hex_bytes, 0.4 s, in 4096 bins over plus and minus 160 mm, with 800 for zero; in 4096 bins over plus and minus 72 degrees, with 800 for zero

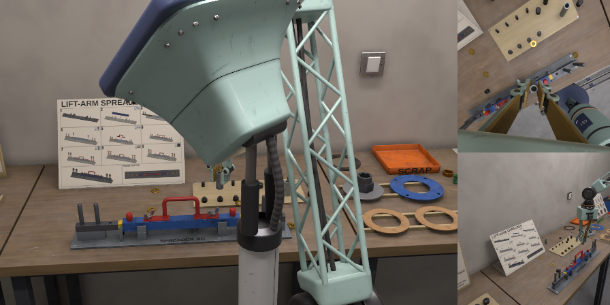R -27 696 1346, -2 100 1, 84 2 -55, 20. Base. Camera 869, 0 42 91, 100 0 0

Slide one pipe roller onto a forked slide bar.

A6CC397A07FA8069BAFFC800800800
